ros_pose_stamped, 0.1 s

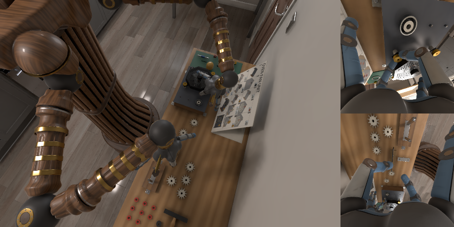R 495 -382 1136, 0 0 -100, -67 75 0, 40, tips 0 -30 179, 144 0 159, 0 30 179, -146 0 157. L 648 74 978, -24 29 -93, -77 -64 1, 17, tips 0 20 177, 126 0 172, -4 -17 178, -130 0 171. Base. Camera 563 -538 1938, -10 39 -91, 98 22 -2
right_pose: {position: {x: 0.4945, y: -0.3815, z: 1.1357}, orientation: {x: 0.356, y: -0.934, z: -0.002, w: 0.000}}
right_gripper: {position: 0.0403}
right_thumb: {thumb_x: 0.0000, thumb_y: -0.0299, thumb_z: 0.1788}
right_index: {index_x: 0.1442, index_y: 0.0000, index_z: 0.1593}
right_middle: {middle_x: 0.0003, middle_y: 0.0300, middle_z: 0.1790}
right_ring: {ring_x: -0.1464, ring_y: 0.0000, ring_z: 0.1570}
left_pose: {position: {x: 0.6480, y: 0.0742, z: 0.9782}, orientation: {x: -0.888, y: 0.417, z: 0.175, w: 0.079}}
left_gripper: {position: 0.0171}
left_thumb: {thumb_x: 0.0000, thumb_y: 0.0196, thumb_z: 0.1765}
left_index: {index_x: 0.1259, index_y: 0.0000, index_z: 0.1717}
left_middle: {middle_x: -0.0036, middle_y: -0.0170, middle_z: 0.1777}
left_ring: {ring_x: -0.1298, ring_y: 0.0001, ring_z: 0.1706}
base: {forward: 0.0000, left: 0.0000, turn_left: 0.000}

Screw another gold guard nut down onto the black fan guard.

right_pose: {position: {x: 0.4941, y: -0.3812, z: 1.1360}, orientation: {x: 0.356, y: -0.934, z: -0.001, w: 0.000}}
right_gripper: {position: 0.0402}
right_thumb: {thumb_x: 0.0000, thumb_y: -0.0300, thumb_z: 0.1788}
right_index: {index_x: 0.1467, index_y: 0.0000, index_z: 0.1569}
right_middle: {middle_x: 0.0003, middle_y: 0.0298, middle_z: 0.1791}
right_ring: {ring_x: -0.1465, ring_y: 0.0000, ring_z: 0.1569}
left_pose: {position: {x: 0.6474, y: 0.0734, z: 0.9794}, orientation: {x: -0.863, y: 0.467, z: 0.171, w: 0.089}}
left_gripper: {position: 0.0024}
left_thumb: {thumb_x: 0.0000, thumb_y: -0.0007, thumb_z: 0.1634}
left_index: {index_x: 0.1169, index_y: 0.0000, index_z: 0.1757}
left_middle: {middle_x: 0.0014, middle_y: 0.0170, middle_z: 0.1527}
left_ring: {ring_x: -0.1287, ring_y: 0.0002, ring_z: 0.1706}
base: {forward: 0.0000, left: 0.0002, turn_left: 0.000}
